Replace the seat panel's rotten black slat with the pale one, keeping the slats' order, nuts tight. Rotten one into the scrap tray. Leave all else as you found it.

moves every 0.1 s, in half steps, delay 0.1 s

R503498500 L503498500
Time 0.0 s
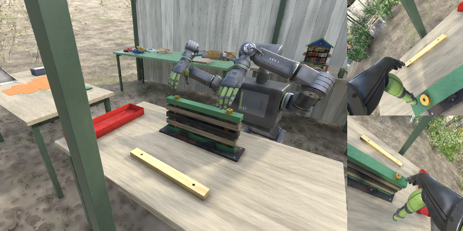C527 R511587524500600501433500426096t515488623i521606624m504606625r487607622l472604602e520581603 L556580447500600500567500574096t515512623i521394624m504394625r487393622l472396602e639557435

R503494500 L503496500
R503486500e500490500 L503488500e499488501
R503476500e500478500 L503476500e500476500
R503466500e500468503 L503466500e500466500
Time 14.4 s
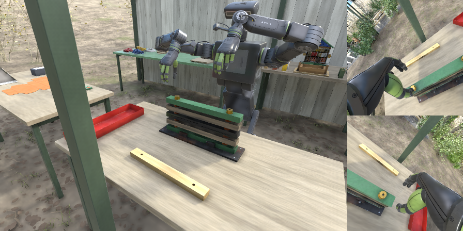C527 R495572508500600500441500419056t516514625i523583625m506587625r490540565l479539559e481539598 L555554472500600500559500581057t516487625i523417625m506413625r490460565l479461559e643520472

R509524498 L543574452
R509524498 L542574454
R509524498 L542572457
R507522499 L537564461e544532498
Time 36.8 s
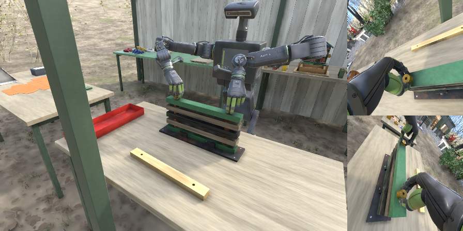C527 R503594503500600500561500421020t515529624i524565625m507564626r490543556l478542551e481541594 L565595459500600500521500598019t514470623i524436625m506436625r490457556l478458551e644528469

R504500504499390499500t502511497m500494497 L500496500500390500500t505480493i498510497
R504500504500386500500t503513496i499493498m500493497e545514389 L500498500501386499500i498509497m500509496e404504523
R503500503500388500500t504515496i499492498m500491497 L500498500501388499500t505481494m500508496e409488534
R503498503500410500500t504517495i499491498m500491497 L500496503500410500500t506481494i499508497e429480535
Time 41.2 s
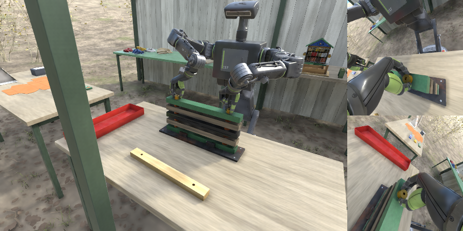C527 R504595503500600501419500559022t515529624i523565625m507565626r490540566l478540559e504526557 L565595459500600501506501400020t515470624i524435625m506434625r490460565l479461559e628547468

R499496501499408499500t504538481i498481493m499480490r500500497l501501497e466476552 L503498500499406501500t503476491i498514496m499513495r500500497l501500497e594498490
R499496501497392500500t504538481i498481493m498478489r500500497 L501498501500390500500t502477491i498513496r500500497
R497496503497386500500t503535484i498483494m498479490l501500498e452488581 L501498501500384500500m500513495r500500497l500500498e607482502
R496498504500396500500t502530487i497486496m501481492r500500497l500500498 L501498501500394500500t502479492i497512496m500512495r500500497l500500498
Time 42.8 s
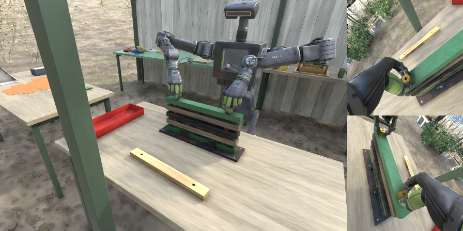C527 R504594503499600500521500402019t516530624i523563625m506564625r490543556l478542551e482533599 L565595460500600500561500579019t515470624i524437625m506434625r490457556l478458551e656530469

R499500501500422497500t498520493m500486495 L503498500500422500500t501485495e426484505
R499498501501416499500t497519494i499492498m500488496 L503498500501414499500
R499498501503406497500t497518494i499493498e515532424 L503498500501406499500t501486495m500507497
R500500500502394496500t497516495m500489496 L503498500500394500500t501487496i498507497
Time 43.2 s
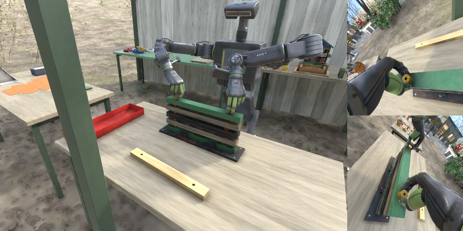C527 R503594503499600499571500430019t516530624i524563625m506565626r490543556l478542551e481543592 L565595460500600500507500600020t515470624i524437625m506435625r490457556l478458551e640527470

R501500499500386497500t497514496i498493498m500489496e540516390 L503498500499388499500e404502523
R503500500501386499500t497512496i499494498m500490496 L501498501501386499500t502483495i498508497m500508497e406486534
R503498500501404499500t497512497i499495499m500491497 L501496501500406500500t502476492i498511497m500511496e426480535
R503498500501438499500t497511497 L501496501500438500500t503470488i497515495m499514494e452488525
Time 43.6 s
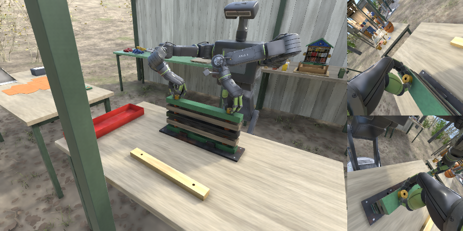C527 R503594503500600499600500505019t515530624i524564625m507565626r490543556l478542551e489546571 L565595459500600500431500573020t515470624i524437625m506435625r490457556l478458551e621526475

R504498502501468499500t499506498i499497499m500495498 L503496503500468500500t502484495i499508498m500508497
R504498502503486500500t500500499i499500500m499500500 L503496503500488500500t501501500i500500499m500501500
Rt500498500i500502500m500502500 Lt500503500i500498500m501498500
Rt500496500i500504500m500504500 Lt500505500i500496500m500496500
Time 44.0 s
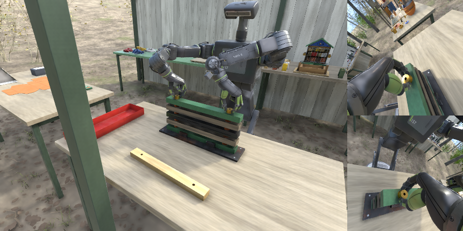C527 R503594503500600499593500536021t515529624i524564625m507566626r490543556l478542551e494546563 L564595459501600500413501549020t515470624i524436625m506434625r490457556l478458551e614525478

Rt500493501i500508500m500508500r500499502l500499501 Lt500507500i499493500m500493500r500501502l500501501
Rt500493500m500506499r500498504l500499504 Li499493500r500503503l501503503
Ri500504500m500503499r500499503l500499503 Lm500497500r500501505l500501504
Rt500498500r500499506l501499505 Li500498500r500501503l500501503
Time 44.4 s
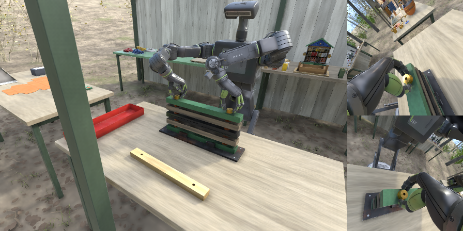C527 R503594503500600500593500536034t515523624i524571625m507573626r490542558l478541553e494546562 L565595460501600500413501549033t515477624i524429625m506428625r490458558l478460552e615525478

Rl501499504 Lr500500502l500499504
Rr500499505l501499504 Lr500499504l501501504
Lr500500504l501501504
hold
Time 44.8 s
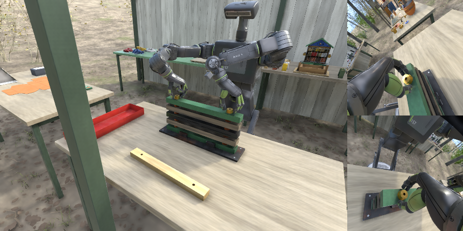C527 R503594503500600500593500535037t515521624i524572625m507573625r490541564l479539558e494546562 L565595460501600500413501549036t515478624i524427625m506427625r490459562l478460557e615525478

Rr500500501l500500501
R504498502 Lr500501501
hold
Lr500500501
R503498503 Lr500500501
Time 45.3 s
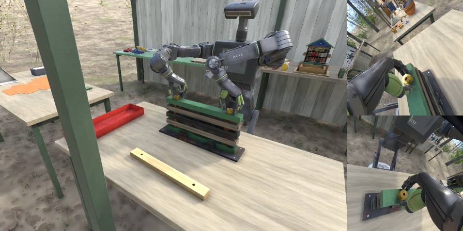C527 R503594503500600500593500535037t515521624i524572625m507573625r490540566l479539560e494546562 L565595460501600500413501549036t515478624i524427625m506427625r490460565l479461559e615525478

hold
R503498503500502500500 L501498501499502501500
R501498501500514500500 L501498501500514500500
R501498501499532501500 L504498502500532500500
R501498504500564503500 L504498502501564501500
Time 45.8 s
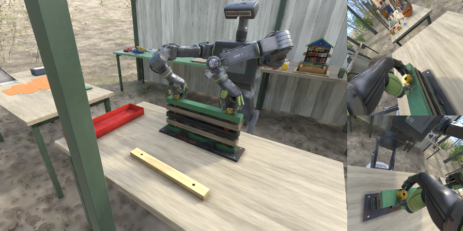C527 R503594503500600500596500528037t515521624i524572625m507573625r490540566l479539560e494547563 L565595459501600500417501555036t515478624i524427625m506427625r490460566l479461559e615524478

R501498504501596501500e452494587 L503498503501596501500e559476487
R501496504500612500500 L503498503499610501500
R501496504499616501500 L503498503499612501500
R503498503499606501500e476476587 L504498502500604500500e588498484
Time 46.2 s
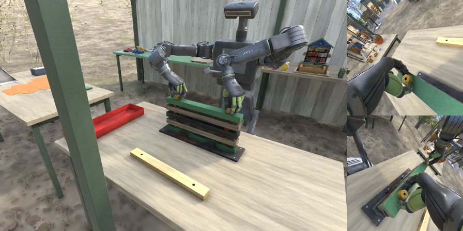C527 R503594503499600500591501458037t515521624i524572625m507573625r490540566l479539560e484545581 L565595460500600500474500596036t515478624i524427625m506427625r490460566l479461559e627520475

R503498500500596500500 L504498499500594500500
R501498499500586500500e498454548 L504500499500586500500
R501498499499576501500 L503500500501574501500
R503496500499570501500 L503498500501566501500e558516496
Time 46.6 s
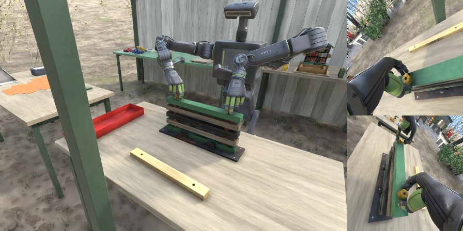C527 R503594503500600500543500410037t515521624i524572625m507573625r490540566l479539560e481538597 L565595460501600500542500591036t515478624i524427625m506427625r490460566l479461559e646521472

R501498501500568500500 L503498500500566500500
R501498501500566500500 L503498500500566500500
R501498501501566501500e505492487 L503500500501566501500
R503496500501568501500e497522481 L501498499499566501500
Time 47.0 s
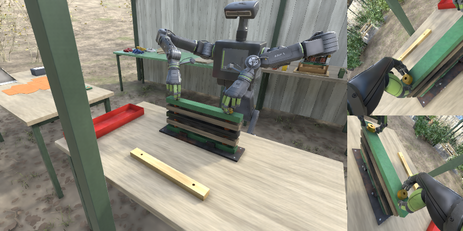C527 R504594504500600500494500400037t515521624i524572625m507573625r490540566l479539560e483528598 L565595460500600500581500559036t515478624i524427625m506427625r490460566l479461559e658525471

R500498500499568501500e497526473 L500498500499566501500
R500498500499568501500 L500498500500566500500e515544489
R501498501500568500500 L501498501500566500500e509568483
R503496500500568500500 L504500502500568500500e495574483
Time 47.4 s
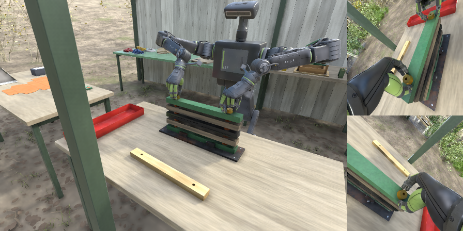C527 R504594503500600500446500416037t515521624i524572625m507573625r490540566l479539560e483531593 L565595459500600500599500514036t515478624i524427625m506427625r490460566l479461559e663531470

R503496500499572501500 L504500499500574500500
R504498502500582500500 L501500501499582501500
R503500503500590500500 L498496504499590501500
R501500501501600501500e545498413 L500498503500604500500e413520490
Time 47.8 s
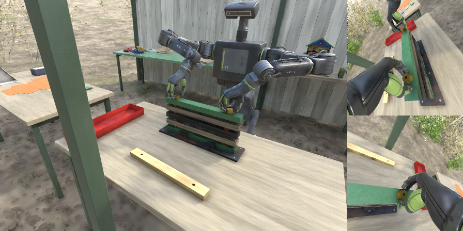C527 R504594503500600500409500459037t515521624i524572625m507573625r490540566l479539560e488529580 L565595459500600500591500458036t515479624i524427625m506427625r490460566l479461559e660544467

R501498501501610501500e553498413 L499498501500614500500
R503500503503614500500e562488419 L499498501499614501500
R503500503500604500500e560486432 L498498504497604500500
R503494503499572501500 L500496506499574499500
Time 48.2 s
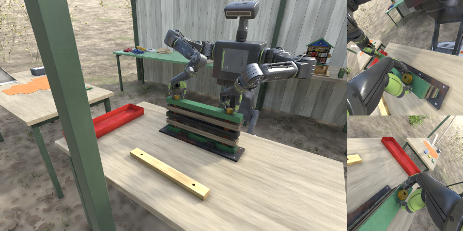C527 R504595503500600501408500538037t515521624i524572625m507573625r490540566l479539560e499527562 L565595459499600501531501405036t515479624i524427625m506427625r490460566l479461559e639548466

R501496504500540500500t500505500i500495500m500495500 L501498504499542499500t500493500i500507500m500505500
R501498504500516500500 L501496504499518499500t500491500i500509500
R500498503500504500500t500505500i500495500 Lt500496500i500504500
Rt500504500i500495500m500495500 L501498501t500497500i500504500m500505500
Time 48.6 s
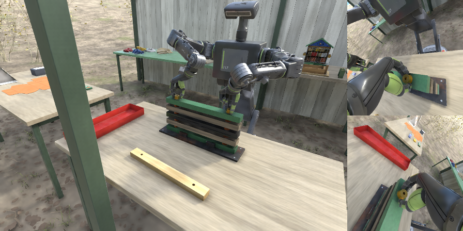C527 R504594503500600500422500562028t515525624i524568625m507569625r490540566l479539560e504527557 L565595459500600501503501400024t515472624i524434625m506432625r490460566l479461559e628548468

R501498501500496500500t500504500i500498500m500495500 L501500501497494500500t500502500
R501498501500484500500t500501500m499500500 L501498501497482500500t501487497i499507499m500506498r500500499
R501498501500462500500t501515495i499492497m499494497r500500499l500500499e492486515 L501498501500462500500t503468487i498516494m499514493r500500497l500499498
R500498500499428499500t503528489i498484495m499488494r500500497l501500497 L503500500500428500500t506454475i496524490m499522488l501500497
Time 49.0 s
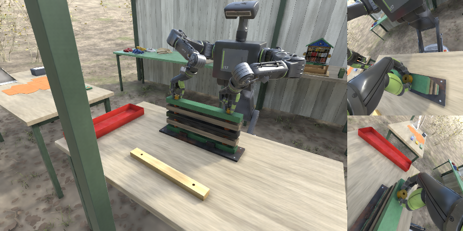C527 R504594503500600501416500555023t516528624i524567626m506566625r490540566l479539560e504527557 L565595459500600500512500401020t515470624i524436625m506434625r490460566l479461559e629548467

R499498501499400499500t504536483i497480493m499483492e465476556 L503498500500400500500t506457476r500500497l501499497e601494489
R499496501499388499500t505540479i496479492m500479490r500500497 L501498501499388501500t506459478m499523489r500500497l501499498
R497496503500390500500t504538480m500480490r500500497l500500497 L500500500499386499500t505463482i498521492m499520491r500500497l501500498
R497496503499400499500m500479490e457500580 L500500500500398500500t504468485i499518493m500517493r500500497l500500498e579474509
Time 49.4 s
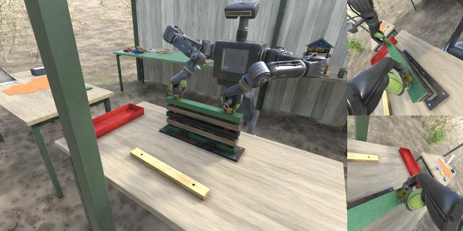C527 R504594503500600501402500483018t516532623i523564625m506566625r491540562l479539557e497522569 L566595459500600500576500435018t515468623i522436625m504435624r490460562l479460556e649547465

R497498503499410499500t503535484i498481494m499481492r499500497 L499500499499410501500t502474489i499515495m502514495r500500497l500500498e559454514
R497498503499418499500t502529488i499484495m500484494r499500497l500501498 L499500499499416501500t501481494i498510497m502510497l500500498
R496498501499426499500t501525490i499487496m500487495l500501498 L500500500500422500500t500485495i499508497m501508497r500499497l500499498
R496498501501430499500t500519494i499490497m499489496r500501497l500501498e478516556 L500500500499428499500t500488497i499507498m501506498l500499498
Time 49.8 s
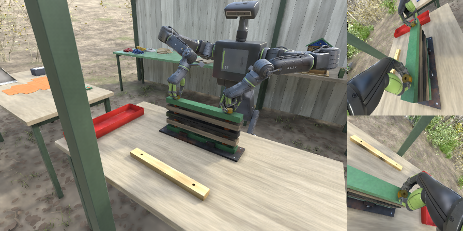C527 R504594503499600500434500425019t516531624i524564625m507565625r490540559l479540554e488524586 L565595460499600500600501496019t515469624i524437625m506435625r490460559l479460553e663539468

R497498500501430499500t499513496i499494498m499493497l500501498e488504543 L500500500499428499500t500491498i499505499m500505499
R497500500501434499500t499509498i499496499m499495498 L501500499500430500500t501487496i498507498m500507498r499499499l500499499e490486501
R497498503500432497500t499508498i499498500r500501499l500501499 L503500500500430500500t502481494i498509497m500509497
R497500503500432497500t499511497i499496499m500495498r500502499 L501500499501430499500r499498499
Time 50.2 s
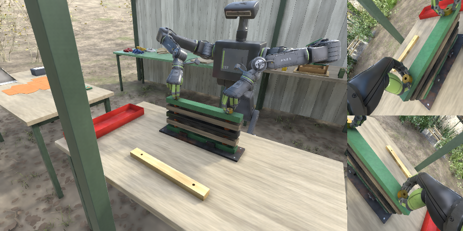C527 R504594503499600500480500402020t516530624i524564625m506565625r490541557l478541551e485526596 L565595460500600500588501547019t515470624i524437625m506435625r490459557l478459551e663532469

R499500501500432497500t499517495i499492498m500492497 L501500499501430499500t501480494i498511497m500511497
R499500501501434499500t499518494i499491497m500491497e487550498 L503500500500432500500t501480493m499511496
R501500501500432497500t499519493i499491497 L503500500500430500500
R501498501500428497500 L503500500501426499500t501481494i498509497m500509497
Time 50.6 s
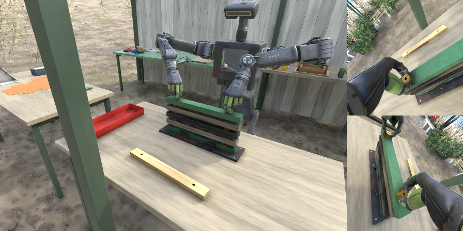C527 R504594503499600499531500405019t516530624i524564625m506565625r490543556l478542551e482534599 L565595460499600500553501585019t515470624i524437625m506435625r490457556l478458551e655530469

R501498501501420499500t499518494m500490496 L503500500501420499500t501483495i499508497m500508497e421484505
R503498500503412497500 L503500500501414499500t501485496i499507498m500507498
R503498500502400496500 L503500500500402500500t501486496i499506498m500506498
R503498500500390497500e530522399 L503500500500390500500t501486496e404506517
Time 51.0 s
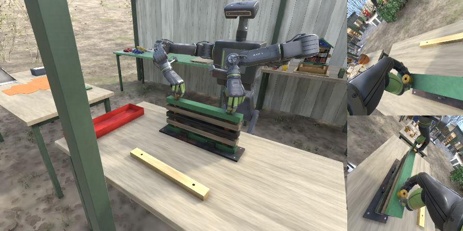C527 R503594503499600499581501441019t516531624i524564625m506565625r490543556l478542551e482543591 L565595460500600500493500600019t515471624i524438625m506435625r490457556l478458551e639527470

R504498502500386497500t499519493i498490497m500489495 L503500500501386499500t501487496i498505498e405496527
R506498500501388499500 L503500500501390499500e412484534
R507498502503414497500m500488495 L503498503500416500500t501486496e433482531
R507496502503448497500t499517494i498491497m500490496 L503498503500448500500
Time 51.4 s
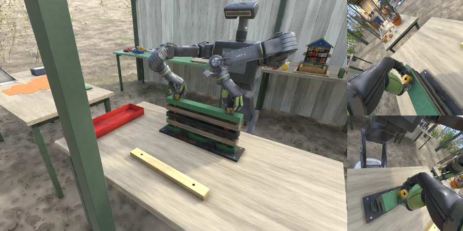C527 R503594503500600499598500519019t516531624i524564625m506566625r490543556l478542551e490546569 L564595459500600500422500563019t514471624i524437625m506435625r490457556l478458551e619526475

R506496503503472500500t500507498i499496499m500496498 L503498503500474500500t501494499i500503499m500503499
Rt500499500i500501500m500501500 Lt500501500i501500500m500499500
Rt500498500i500503500m500503500 Lt500503500i500498500m500497500
R506498503500502500500t500496500i500505500m500505500 Lt500505500i500495500m500496500
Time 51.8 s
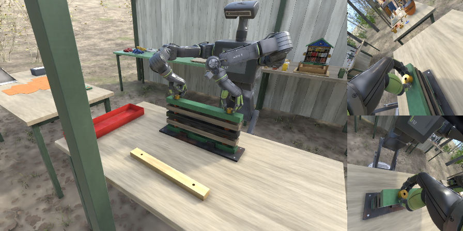C527 R503594503500600500593500536022t516529624i524565625m506566625r490543556l478542551e494546563 L565595459501600500413501549022t515472624i525437625m506434625r490457556l478458551e615525477

R504498502500512500500t500493500i500507500m500507500r500500503l500499503 L501498501500512500500t500508500i499492500m500493500r500501504l501502502
R504498502500526500500t499493500m500504500r500499504 L501498501500528500500t500506500i499492500m500496500l501503503e507488502
R503498503501558501500r500498507l501498506 L503498500499558501500i500495500r500502507l500502505
R501498504501592501500t500498500e454496583 L503498500500590503500t501500500i500499500
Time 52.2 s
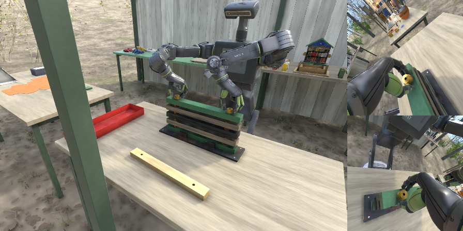C527 R504594503500600500598500521035t515522624i524572625m506572625r490542559l478541554e492547565 L565595459501600500421501562036t514479624i524428625m506428625r490458559l479461554e616524477

R500496506501610501500r500500504l500500503 L503498503501608501500r500500503
R501496504500616500500r500500502l500500502 L504496504500614500500r500500502l501500502e587486483
R503498500499610501500r500500502 L504496502500610500500r500500502l501501502
R503498500499604501500e485466576 L504498499500602500500l501500502e591506484
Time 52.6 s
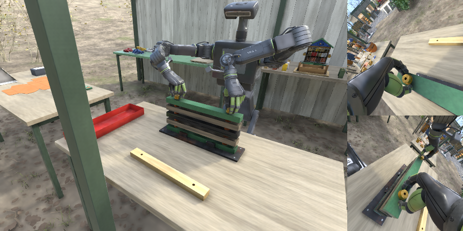C527 R503594504500600500582501443037t515521624i524572625m506572625r490541564l478540558e483545585 L565595460500600500491500600036t515479624i524428625m506428625r490459564l478461557e632520474

R503498500499594501500r500500502l501500501e496450555 L504500499500590500500r500500502l500500502
R503496500499580501500 L503500500501578501500
R501498501500572500500e509450516 L503500500501570501500
R500498500500570500500 L503498500499568501500e555516498
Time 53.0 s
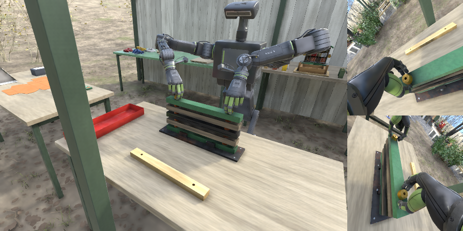C527 R504594503499600500530500405037t515521624i524572625m506572625r490541566l479539559e481536598 L565595460500600500554500584035t515478624i524428625m506428625r490459566l478461559e650522471

R501498501500568500500r500499500e510468493 L503498500499568501500
R503496500500568500500e501502489 L503498500501566501500
R501498499499570501500e500512476 L501498499500566500500
R500498500499570501500 L500498500500568500500
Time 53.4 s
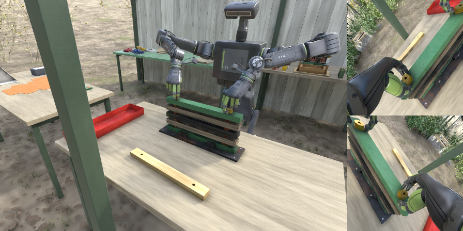C527 R504594503500600500480500402037t515521624i524572625m506572625r490540566l479539559e483530598 L565595460500600500588500547035t515478624i524428625m506428625r490459566l478461560e661526471

R500496500499568501500 L500498500500568500500e515558487
R503496500500566500500 L503498500499566501500e508580482
R504496502500568500500 L504500502500568500500
R503496500501576501500 L503498500500576500500
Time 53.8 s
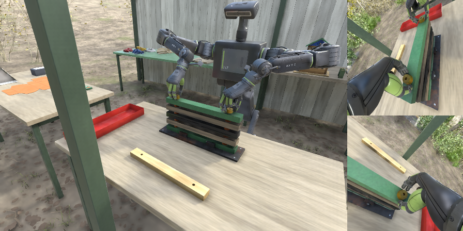C527 R504594503500600500434500425037t515521624i524572625m506572625r490540566l479539559e485528590 L565595459500600500600500499035t515478624i524428625m506428625r490459566l478461560e664537469

R501500501501582501500e535486425 L500498503500584500500
R501500501500592500500 L500498503499592501500
R501498501500604500500 L500498503499604501500
R503498503500610500500e549508414 L499498501500612500500
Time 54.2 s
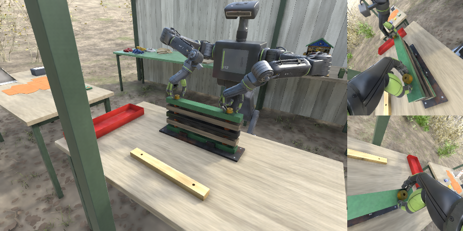C527 R504594503500600500402500481037t515521624i524572625m506572625r490540566l479539559e492526574 L565595459500600500579500438035t515478624i524428625m506428625r490459566l478461560e655545466

R503500503501612501500e557500420 L497498503500614500500
R503500503501596501500e552496439 L498498504499598501500
R503498503500564500500e537498461 L501498504499568499500
R501496504500534500500t500510500i500495500m500496500 L501496504497536497500t500495500i500504500m500505500
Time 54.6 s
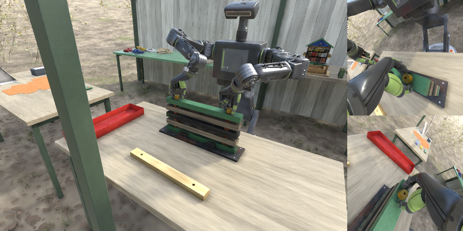C527 R504594503500600500416500554037t515521624i524572625m506572625r490540566l479539559e503526559 L565595459499600501514501401035t515478624i524428625m506428625r490459566l478461560e633548467

R501496504500514500500
Rt500504500i500495500m500496500 Li500504500m500505500
Rt500503500i500495500m500496500 Lt500496500i500504500m500505500
Ri499500500m500496500 L501498501500500500500i500504500
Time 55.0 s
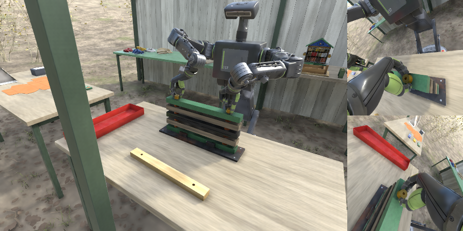C527 R504594503500600500422500562025t515528624i524568625m506568625r490540566l479539559e505526556 L565595459500600500504500400026t515474624i524432625m506433625r490459566l478461560e628548468

Rm500496501 Lt500496500i500504500m499500500
Rt501514496i499491498m500494498r500500499l500500499 Lt501489497i499505499m499506498r500500499l501500499
Rt503527489i498483495m500488494r500500497l500500497 Lt503472489i498512496m499514494r500500497l501499498
Rt502522492i499486496m500490495 Lt503471488i498513495m500515493l501499497
Rt502523491i498486495m500488494r500500497 Lt502473489i498514495m500516493r500500497
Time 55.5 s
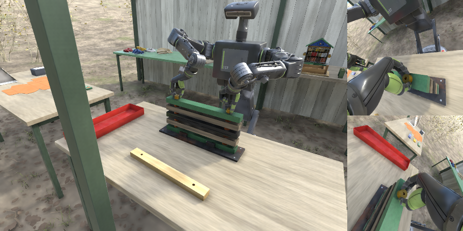C527 R504594503500600501422500562020t515531624i524566625m506566625r490540565l479539558e505526556 L565595459500600501503501400020t516470624i524435625m506434625r490459565l479461559e627548468

Rt503525490i498485495m499487494r500500497l501501498 Lt501476491i498513496m500516494r500500497l501500498
R500498503500494500500t502522492i498487496m499488495r500500497l501501498 L500498503499494501500t501478492i498512496m500515494l500500498
R500498503500480500500t503520492m499489495r500500497l501501498 L501498501499482501500t500480493i498510497m500514495r500500497l500500498
R499498501499456499500t502519493i498488497m500491496r500500497l500500498 L501500501499456499500m499513495l500500498e539496492
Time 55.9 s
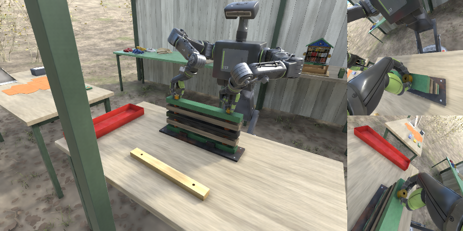C527 R504594503500600501420499561019t515532624i524566625m505565625r491540561l479540555e505526557 L565595459499600501505501400019t516469624i524436625m506434625r490459562l479460556e628548468

R499498501499422499500t502518493l500500498 L501500501499420499500r500499497l500499498
R499498501499398499500t503520493r500501497l500500498e462478559 L501500501499396499500i499510497m499514494l500499498
R499498501499388499500t504522492i498487496m501490496 L501500501500386500500r500499497l500499498
R497498500499392499500t504525490i498486495m500489495l500501499e452492581 L500500500500390500500e599482504
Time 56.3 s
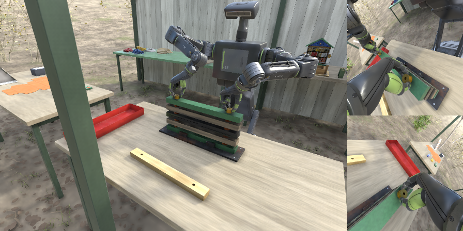C527 R504594503500600501401500511019t514531623i524566625m505565625r491540558l479540553e499522565 L565595459500600500555500417019t515469624i523436625m506434625r490459559l478460553e644547465

R497498500499402499500r499501499l500501499 L500500500500400500500
R497498500500410500500m500489495 L500500500499408501500t502481493i498508497m500513495r500499499l500499499e556456514
R497498500500420500500r499502499l500501499 L500500500499418501500
R497498500499426499500t504526490e475516561 L500500500500424500500
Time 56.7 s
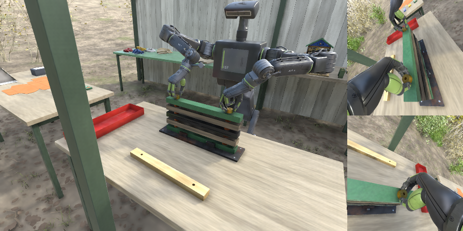C527 R504594504500600501421500439019t514531623i524565625m505564624r490541557l479541551e490522583 L565595460500600500598500478019t515470624i524437625m506435625r490458557l478459551e662541467

R499498499500430497500 L501500499501428499500t502477492i498510497m499514495
R500498500501430499500e487506545 L503500500500430500500
R500498500500432500500t504525490i498488496 L503500500500430500500t503474491i498511497m499515494e489490499
R501500501499432499500t504522492i498489497m500492496 L501500499500430500500t503475491
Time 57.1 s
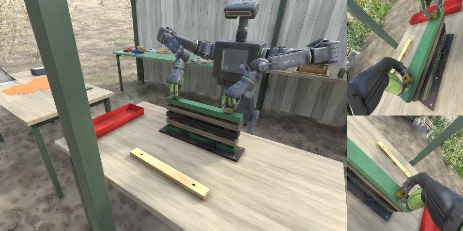C527 R504594504500600500464500407019t515531624i524565625m506564624r490542556l478542551e485525594 L565595460500600500595500532019t515470624i523437625m506435625r490457556l478458551e664532470

R503500500500432497500 L501500499501432499500t503476491
R503498500501432499500t504524491i497487496m500491496e484552509 L501500499501432499500t502477492i499510497m500513495
R504498502501430499500t503516495i498491498m500494498 L501500499500430500500t502479493i499509497
R504498502500428497500 L503500500500430500500t501480493i499508497m500511495e438482500
